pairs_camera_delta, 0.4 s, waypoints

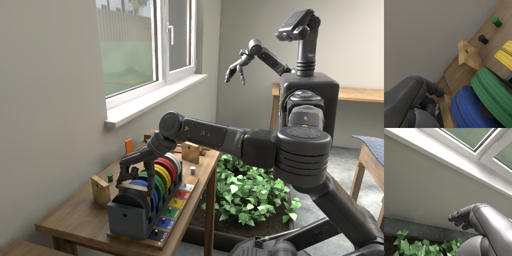R 251 -271 1485, -1 94 33, -75 -22 62, 96, tips 15 -12 123, 21 106 124, 4 106 125, -13 107 122, -28 104 102. L -163 170 718, -15 98 11, 95 18 -27, 59, tips 16 2 125, 15 -98 126, 7 -45 63, -10 -43 56, -21 -38 54. Base. Camera 534, 1 -94 -33

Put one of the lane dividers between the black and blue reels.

R: position x=+0 y=+0 z=+0 rotation rx=+0.0 ry=+0.0 rz=-0.1 | L: position x=+1 y=+3 z=+2 rotation rx=+0.1 ry=-0.3 rz=-0.6 grip=-15 thumb thumb_x=+2 thumb_y=-29 thumb_z=+0 index index_x=+1 index_y=+25 index_z=+2 middle middle_x=+0 middle_y=+1 middle_z=+1 ring ring_x=+0 ring_y=+0 ring_z=+0 little little_x=+1 little_y=+0 little_z=+0 | base forward=+0 left=+0 turn_left=+0.0
